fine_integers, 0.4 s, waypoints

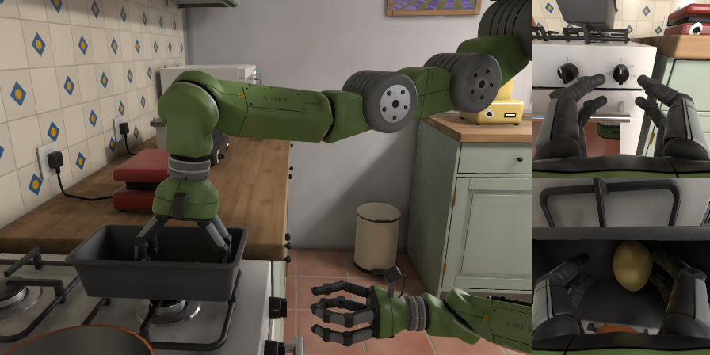R 668 84 956, 11 5 -99, -99 1 -11, 89, tips 19 -53 147, 18 52 147, -18 53 147, -18 -53 146. L 451 0 832, 100 0 0, 0 -100 0, 44, tips 18 30 147, 18 -30 147, -18 -30 147, -18 30 147. Camera 498 628 1278, 7 -95 -30, -100 -7 -1
66803,8351,95585,-21383,21434,-678,8871,1879,-5285,14680,1842,5186,14701,-1842,5333,14651,-1842,-5295,14635,45080,-42,83185,22174,-58,22232,4356,1834,2975,14662,1842,-2981,14654,-1842,-2969,14650,-1842,3018,14655

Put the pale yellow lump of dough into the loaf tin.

66782,8319,95536,-21359,21394,-718,8617,1878,-5294,14676,1842,5000,14731,-1842,5387,14618,-1842,-5326,14631,49724,-15,83359,22181,-59,22238,4368,1834,3000,14667,1842,-2971,14670,-1842,-2959,14667,-1842,3051,14671
